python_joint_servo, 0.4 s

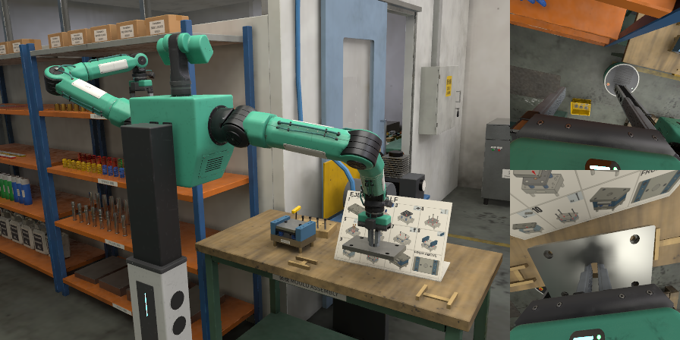R joints 33 82 -68 96 -103 57 20, 419 -584 132, 0 -1 -100, -6 -100 1, 11. L joints 42 122 -18 120 125 -100 16, 302 500 644, 0 0 -100, 0 -100 0, 110. Torso joints 867. Base. Camera -1069 -1122 773, 79 57 -22, 58 -82 -4
right.servo_j([0.584, 1.435, -1.195, 1.675, -1.790, 0.989, 0.345])
right.gripper.move(0.011)
left.servo_j([0.727, 2.137, -0.319, 2.096, 2.182, -1.745, 0.287])
left.gripper.move(0.110)
torso.move(0.867)
base.move(0.000, 0.000, 0.000)

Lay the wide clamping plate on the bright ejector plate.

right.servo_j([0.678, 1.341, -1.199, 1.845, -1.911, 1.140, 0.607])
right.gripper.move(0.025)
left.servo_j([0.738, 2.138, -0.330, 2.099, 2.181, -1.744, 0.283])
torso.move(0.868)
